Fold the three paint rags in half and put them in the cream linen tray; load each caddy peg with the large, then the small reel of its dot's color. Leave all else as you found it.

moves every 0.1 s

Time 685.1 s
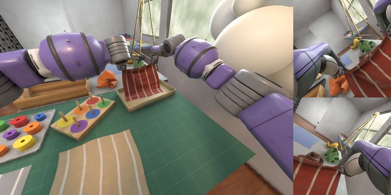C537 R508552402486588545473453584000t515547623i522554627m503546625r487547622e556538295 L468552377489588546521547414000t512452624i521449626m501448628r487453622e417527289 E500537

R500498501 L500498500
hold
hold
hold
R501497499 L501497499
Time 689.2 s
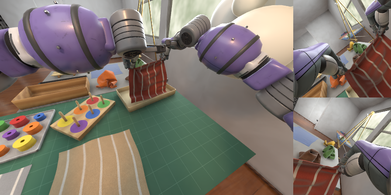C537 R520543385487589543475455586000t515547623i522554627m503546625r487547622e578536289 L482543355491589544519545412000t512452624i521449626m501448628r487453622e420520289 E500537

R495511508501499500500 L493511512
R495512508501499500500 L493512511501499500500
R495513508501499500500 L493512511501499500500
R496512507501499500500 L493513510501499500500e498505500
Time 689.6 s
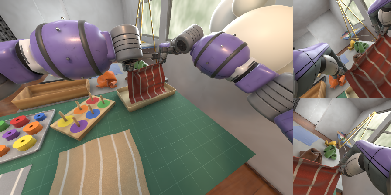C537 R518548389487589544473454585000t515547623i522554627m503546625r487547622e575539291 L479548360490589544520546413000t512452624i521449626m501448628r487453622e419523289 E500537

R496512507501499501500 L493512510501499501500e498505500
R496512507501499501500 L494512510501499500500e498505500
R495513507 L494513510
R495511507 L494512510501499500500
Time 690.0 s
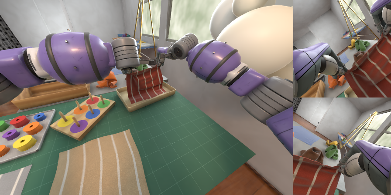C537 R516553392485588544473453584000t515547623i522554627m503546625r487547622e572541291 L477553364489588545521547414000t512452624i521449626m501448628r487453622e418525289 E500537

R495513507500499500500 L494512510
R496513508 L494513510
R495513508500499500500 L493513511500499500500
R495513507 L494513510
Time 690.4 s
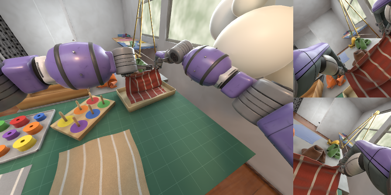C537 R514559396485588544472453584000t515547623i522554627m503546625r487547622e568543293 L474559370488588546522547415000t512452624i521449626m501448628r487453622e418529290 E500537

R496513506501499500500 L495514509500499500500
R497513506 L495513508500499500500
R497511505500499500500 L496510506500499500500
R497509503 L498508504500499500500
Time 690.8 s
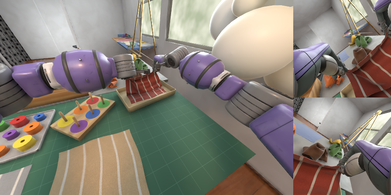C537 R512565398484588544471453583000t515547623i522554627m503546625r487547622e565545293 L472565373488588545523547415000t512452624i521449626m501448628r487453622e418532290 E500537

R499506502500499500500 L498506503
R500503501
hold
hold
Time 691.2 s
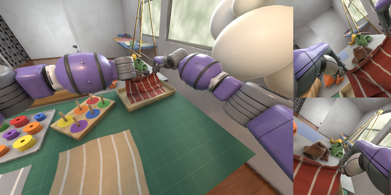C537 R512566399484588544470453583000t515547623i522554627m503546625r487547622e564546293 L471566374487588545524547415000t512452624i521449626m501448628r487453622e418533290 E500537

hold
hold
R500498501 L500498500
R500495501 L500496501
R499493501 L500493502e501493500
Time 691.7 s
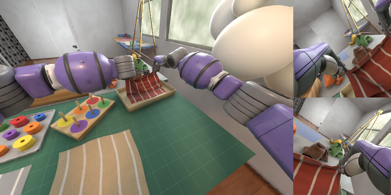C537 R512565399484588544470453583000t515547623i522554627m503546625r487547622e564545294 L471565374487588545524547415000t512452624i521449626m501448628r487453622e419533290 E500537

R499492501 L500491502
R499491502501500500500 L499491503501499500500
R499492504 L498493504
R498495505501500500500 L498495505501500500500
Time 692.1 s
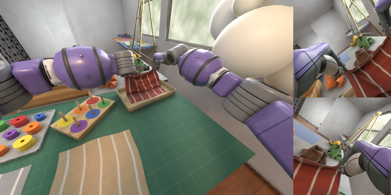C537 R511561400484588545470452583000t515547623i522554627m503546625r487547622e562543294 L471561376487588546524548416000t512452624i521449626m501448628r487453622e419530290 E500537

R498497505501500500500 L497497506
R497500506502500500500 L496499507502500501500
R496501507502500501500 L495501508
R497503506 L496503507
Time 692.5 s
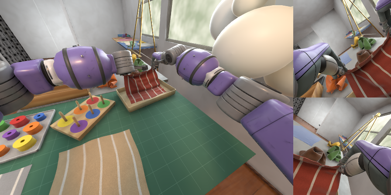C537 R510561403483587547471450582000t515547623i522554627m503546625r487547622e559542295 L469561379486587548524550416000t512452624i521449626m501448628r487453622e419531290 E500537

R498504505 L497504506
R498505504 L498505504
R499506503 L499507503
R499506502 L500507502
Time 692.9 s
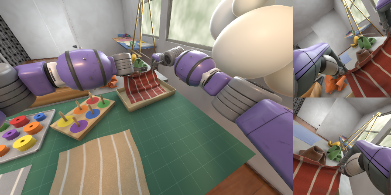C537 R509563405483587547471450582000t515547623i522554627m503546625r487547622e556543295 L468564381486587548524550416000t512452624i521449626m501448628r487453622e420532291 E500537

R499505501 L500505501
R500503501e500497500
hold
L499500500
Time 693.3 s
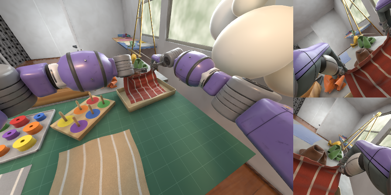C537 R509565405483587547471450582000t515547623i522554627m503546625r487547622e555542295 L468564381486587548524550417000t512452624i521449626m501448628r487453622e420533291 E500537

hold
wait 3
R500502499 L500502500
R501504498 L501504499501500500500
R502505497 L502505498
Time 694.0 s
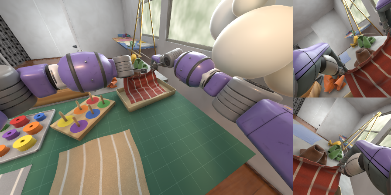C537 R509565405483587547471450582000t515547623i522554627m503546625r487547622e556543295 L468565381486586548524550417000t512452624i521449626m501448628r487453622e420533291 E500537

R503504495 L502504496
R505502493499499500500 L504502493499500500500
R507500490 L506500490498499500500e501495500
R507500489498499499500 L508499489498499499500
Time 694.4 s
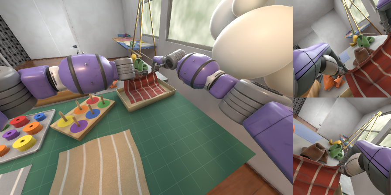C537 R511566402483587546470451582000t515547623i522554627m503546625r487547622e562544294 L470566378486587547524549416000t512452624i521449626m501448628r487453622e420533291 E500537

R508500488497499499500 L509500488498499499500
R507500489498498499500 L508501489498498499500
R508501489498498499500 L508501490498499500500
R507503490 L507502490497499500500
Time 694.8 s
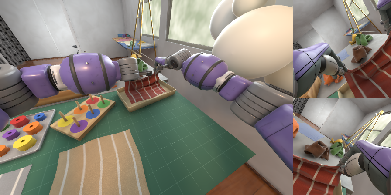C537 R515567397484589543468454583000t515547623i522554627m503546625r487547622e569544292 L473567373486588545526547416000t512452624i521449626m501448628r487453622e421533291 E500537

R507504490498498500500 L507504490497498499500
R507506490497498499500 L507506491498498499500
R506506491497498499500 L506506492498498499500
R505507491498498499500 L505506492498499499500
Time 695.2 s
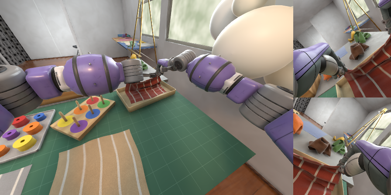C537 R517569392483590540465457583000t515548623i522554627m503546625r487547622e574545290 L476569369486590541529543415000t512452624i521449626m501448628r487453622e422534292 E500537

R506507491498499499500 L506507492497499499500
R506507492497499499500 L506508492497498500500
R506507493497498499500 L505507493498498500500e505500502
R505508493498498499500 L504508494498499499500e503500501
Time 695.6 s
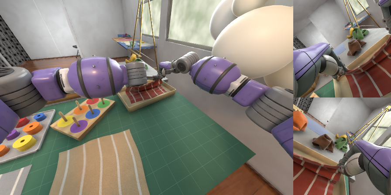C537 R520572388484592536463461584000t515548623i522554627m503546625r487547622e578546289 L479572365486592538531540414000t512452624i521449626m501448628r487453622e424535293 E500537

R504507494498498499500 L503507495498499499500
R503505496 L503506497
R502505497 L502504498499499500500
L501502499
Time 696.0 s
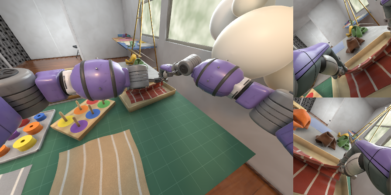C537 R521575386484593534461462584000t515548623i522554627m503546625r487547622e580547288 L480575363487592536533538413000t512452624i521449626m501448628r487453622e425536293 E500537

hold
hold
R500501499499500500500 L500501499
R501502498 L501502497499500499500
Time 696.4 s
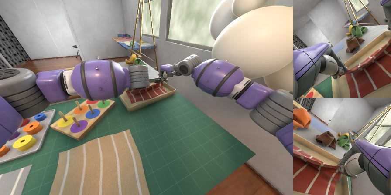C537 R521575386484593533461463584000t515548623i522554627m503546625r487547622e580547288 L480575363487593535533538413000t512452624i521449626m501448628r487453622e425536293 E500537

R502503497499501499500 L501504496498500499500
R502505497498502499500 L501505495498500499500
R502506496497502499500 L502506494497500499500
R503507495497502498500 L502506493497500499500
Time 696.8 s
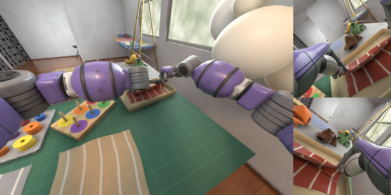C537 R522577384486594531463466587000t515548623i522554627m503546625r487547622e580548287 L481578360488594532533534412000t512452624i521449626m501448628r487453622e425537293 E500537

R503507495498502498500 L502507493497500499500
R503508496497502499500 L502508494497499499500
R502508497497502499500 L502508495497499499500
R502508497497502499500 L502508495497500499500
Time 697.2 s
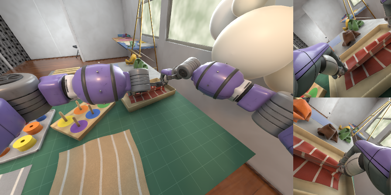C537 R524581382489596527465471589000t515548623i522555627m503546625r487547622e581548287 L482581358489596528534529411000t512452624i521449626m501448628r487453622e425538293 E500537

R502509497497502499500 L501509495497500499500
R502509497498501499500 L501509496497500499500
R501508498498501499500 L501508497498500499500
R502508498498501499500t504529483 L501508497498500499500e500500500
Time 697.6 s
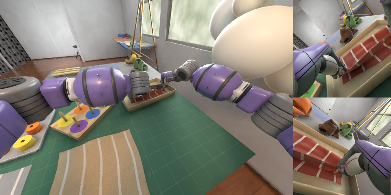C537 R524584381491597525467474591000t515548623i522555627m503546625r487547622e581549287 L482584356491597524535526410000t512452624i521449626m501448628r487453622e425540293 E500537

R501506499498501499500 L500506498
R501504499 L500504499499500500500
R500502500
hold
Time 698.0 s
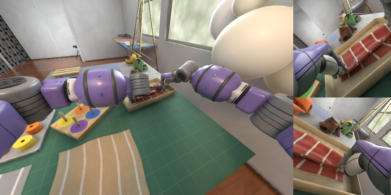C537 R524586381492597523467476591000t515548623i522555627m503546625r487547622e581549287 L482586355491597523535524410000t512452624i521449626m501448628r487453622e425540293 E500537

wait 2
R501499499501500500500t504525486i497478490m502492495r500502500 L501499499501501500500t507470484i498520490m504513492r500498500
R502499498502500501500t502508495i499493497m501502498r500508500 L502499498502501501500t505489494i499507496m503503496r500492500
R502499497503500501500t500488501i499505498m502515500r499512500 L501498498503500501500t504511500i500491499m502492497r499484500
R502499497503500501500t499480502i499513500m501518500r500516500 L501498498503500501500t504516501i500487500m503489498r500487500
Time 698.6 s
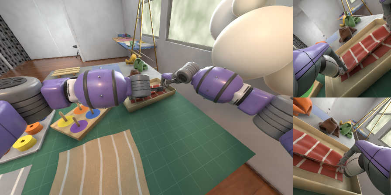C537 R525586380491596525467473591000t516547622i522557627m503551625r487554622e582550286 L483586355491596526534527410000t512452623i521448625m502444627r487446622e425540293 E500537

Rt499477503i498511499m502516501r500511500 Lt504522501i500484500m502491498r501492499
Rt500486501i499507499r501507500 Lt502518501i500489500m502492500r501494500
Rt500496500i500500499m500502500 Lt500508500i500497500m501497500
Rt500501500 Lt500501500i500501500m500499500
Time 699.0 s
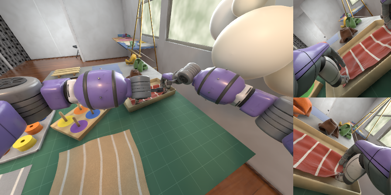C537 R525586380490596527468471590025t515526624i521566625m504566625r488565622e583550285 L483586355490596527534529410026t515474624i521433625m504434625r488435622e425540293 E500537

hold
hold
Rt500501500
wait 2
R500499499 L501499499t499499500
R501497498501500500500 L502498498
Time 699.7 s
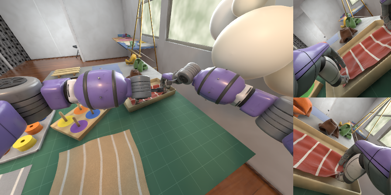C537 R525585379490596527467471590022t515528624i521565625m504566625r488566622e584550285 L483585354490596527534529410023t515472624i521434625m504434625r488434622e425540293 E500537

R503495496 L502496496501500500500
R503494495 L502494495
R503492496 L502492496
R502491496 L502491497
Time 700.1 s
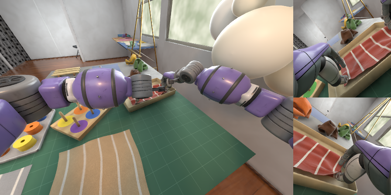C537 R527582378490596528468471590022t515528624i521565625m504566625r488566622e586550284 L484583352490596528534529411022t515472624i521434625m504434625r488434622e425539293 E500537

R501490496 L502490497499500500500
R501490497499501500500 L502490498499501500500
R500489498498502500500 L502490498499502500500
R500489498498502500500 L501489499498502500500
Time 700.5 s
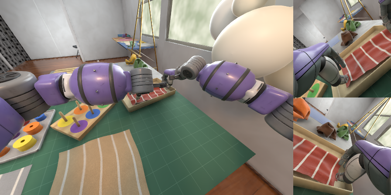C537 R527578376491596526469472591022t515528624i521565625m504566625r488566622e587547284 L485578351491596526532528409022t515472624i521434625m504434625r488434622e425537293 E500537

R499490499498502499500 L500489499498502499500
R500491500498502499500 L500490500498502499500
R499493500498502499500 L500493500498502499500e497492499
R499494500 L500495500
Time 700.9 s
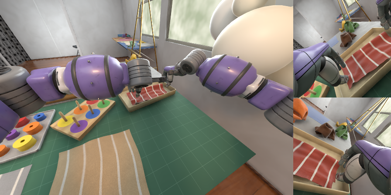C537 R527574376493597524471475592022t515528624i521565625m504566625r488566622e585545285 L485574351492597524530525408022t515472624i521434625m504434625r488434622e424534292 E500537

L499498500499500500500
hold
hold
hold
R499500500498500500500 L500500501499501500500
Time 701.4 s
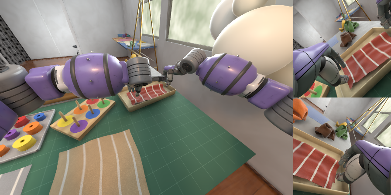C537 R527574376493597524472475593022t515528624i521565625m504566625r488566622e585544285 L485574351493597523530524408022t515472624i521434625m504434625r488434622e424534292 E500537

R498501501496500499500 L500500503497501499500
R498502503495500498500 L499501504495501498500
R497502504494500498500 L500502505494502498500
R496503505493499498500 L499503506493503498500
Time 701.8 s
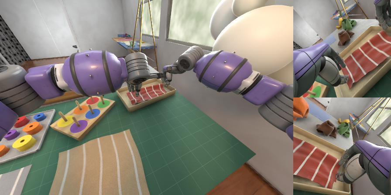C537 R526574377495598517471483594022t515528624i521565625m504566625r488566622e581543287 L485574353495598517528517406022t515472624i521434625m504434625r488434622e424534292 E500537

R495505504493499498500 L499505506493503498500
R495507504493500498500 L498506507493502498500
R496507504494500498500 L499507506494502498500
R497508504495500498500 L499509505495502498500
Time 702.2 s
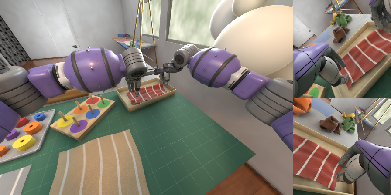C537 R524577378497600506470493595022t515528624i521565625m504566625r488566622e574541291 L484577355498600506525507403022t515472624i521434625m504434625r488434622e424535292 E500537

R497509503496500498500 L498509505496501499500
R497509503497499499500 L498509505
R498510502 L499510504499501499500
R499512502 L499511504
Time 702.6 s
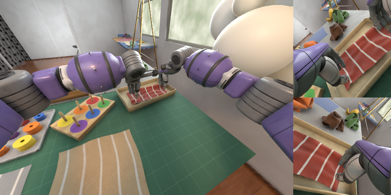C537 R523581379499600501469498595022t515528624i521565625m504566625r488566622e570542292 L484581357500600502523502403022t515472624i521434625m504434625r488434622e424537293 E500537

R499513502 L498512504
R499513501 L498513503
R500512501 L499512502
R500509501 L499510501
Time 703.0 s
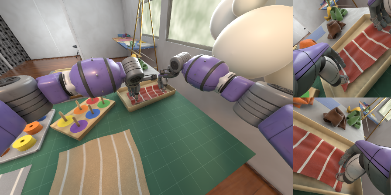C537 R522586380499600502469498595022t515528624i521565625m504566625r488566622e569544292 L483586358500600502523502403022t515472624i521434625m504434625r488434622e424540292 E500537

R500507501 L499507501e500499500
Le500497500
hold
L500501500
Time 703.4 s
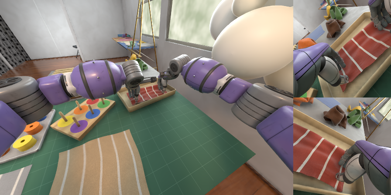C537 R522589380499600502469498595022t515528624i521565625m504566625r488566622e569545292 L483588358500600502523502403022t515472624i521434625m504434625r488434622e424540293 E500537

hold
hold
hold
R500501500 L500501500
R500502500
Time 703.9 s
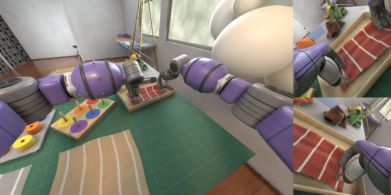C537 R522589380499600502469498595022t515528624i521565625m504566625r488566622e569545292 L483589358500600502523502403022t515472624i521434625m504434625r488434622e424540293 E500537

L500501500
R500501500 L500501500
R500501500
R500502500 L500501500
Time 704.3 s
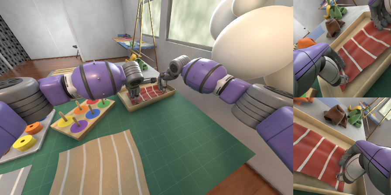C537 R522590380499600502469498595022t515528624i521565625m504566625r488566622e569546292 L483589358500600502523502403022t515472624i521434625m504434625r488434622e424541293 E500537

L500501500
L500501500
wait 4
R500501500 L500501500
hold
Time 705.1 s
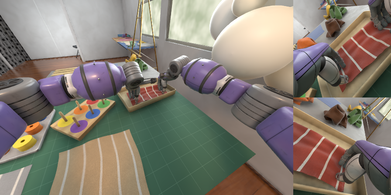C537 R522590380499600502469498595022t515528624i521565625m504566625r488566622e569546292 L483590358500600502523502403022t515472624i521434625m504434625r488434622e424541293 E500537

R500501500
hold
L500501500
R499501502 L499501501
R498501504 L498501502
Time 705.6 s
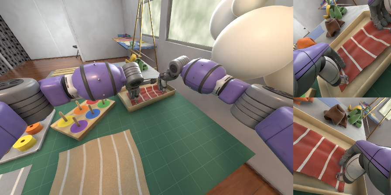C537 R522590381499600502469498595022t515528624i521565625m504565625r488566622e569546292 L483590359500600502523502403022t515472624i521434625m504434625r488434622e424541293 E500537

R498501505 L498501503
R498501505 L499501503
R499501505 L499501503
R499501505t501500500 L498501503
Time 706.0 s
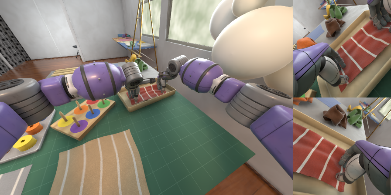C537 R522590383499600502469498595022t515528624i521565625m504565625r488566622e566546293 L482590360500600502523502403022t515472624i521435625m504434625r488434622e424541293 E500537

R498501505 L498501503
R498501505 L498501503
R498501506 L498501503
R498501505m501500500 L498501503
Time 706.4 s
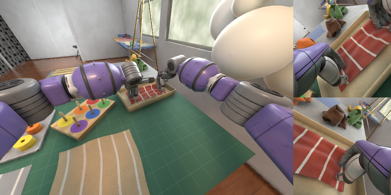C537 R521590385499600501469498595022t515528624i521565625m504565625r488566622e562545294 L481590361500600502523502403022t515472624i521435625m504435625r488434622e424541293 E500537

R499501503m501500501 Lt501500501
hold
Rt500501500
R500501501t499501500 Lt501501500
hold
Rm499502500
R500500500500501500500 L500501500
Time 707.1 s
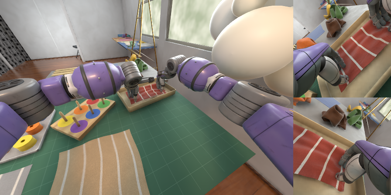C537 R521590385499600502469498595022t515528624i521565625m505565625r488566622e561545294 L481590361500600502523502403022t515472624i521435625m504435625r488434622e424541293 E500537

R500499500500502500500 L500500500500501501500
R501498500501503500500 L500498500500502501500
R501496499502504500500 L500495500501503500500t500501500
R501494499502505501500m500499500 L500493500502504500500
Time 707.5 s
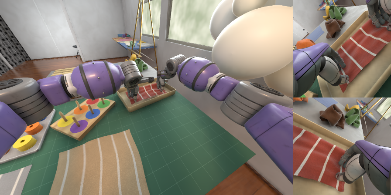C537 R521589385499600503473497596022t515529624i521565625m504566625r488566622e562545294 L481589361499600502521502402023t516472625i521435625m504435625r488434622e424541292 E500537

R500492499502505501500t500499500 L500492500502504501500t499500500
R500492500502505500500 L500492501501504501500
R500492500502504500500 L500492501501503500500
R500492500501503500500 L499492502501502500500
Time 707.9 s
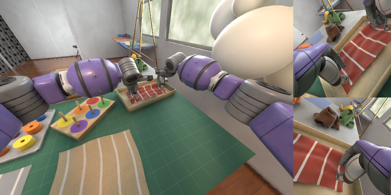C537 R521586385499600506480494598022t515528624i521565625m504565625r488566622e565543294 L481586362499600505515505401023t515472624i521435625m504435625r488434622e422540292 E500537

R500492501 L498492504500501500500
R499491502 L497492506
R497490504 L495491510
R496491505 L494492513
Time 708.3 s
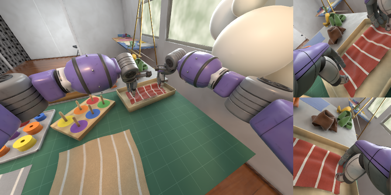C537 R520582386499600506482493598022t515528624i521565625m504565625r488566622e563541294 L479582364499600505514505401023t515472624i521435625m504435625r488434622e423538292 E500537

R496494506 L494494514
R496496507 L494496513
R495500508 L495501511
R495505508 L496506510
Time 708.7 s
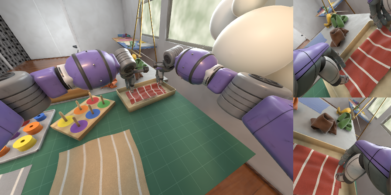C537 R519580388499600506482494598022t515528624i521565625m504565625r488566622e557540295 L477580369499600505514505401023t515472624i521435625m504435625r488434622e424538293 E500537

R495510508 L497511510
R495513508 L497513509
R495513508 L497513507
R495511507 L497511505e501502500
